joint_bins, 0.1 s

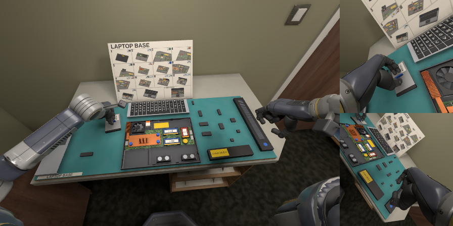R joints 88 56 -45 120 82 -105 -11, 350 -345 1040, 0 0 -100, 91 42 0, 13, tips 17 27 106, 17 66 108, 6 43 74, -10 40 66, -22 39 60. L joints 53 63 -86 98 34 -75 54, 550 226 893, 0 0 -100, -99 -17 0, 17, tips 15 -31 124, 24 -63 126, 6 -63 125, -10 -40 66, -22 -39 59. Torso joints 570. Base. Camera 110 -8 1428, 65 -6 -76, -9 -100 0

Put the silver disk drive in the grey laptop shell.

128 128 128 128 128 128 128 34 128 128 128 128 128 128 128 128 128 128 128 128 128 128 128 128 127 128 128 127 128 128 44 128 128 128 128 128 128 128 128 128 128 128 128 128 128 128 128 128 128 128
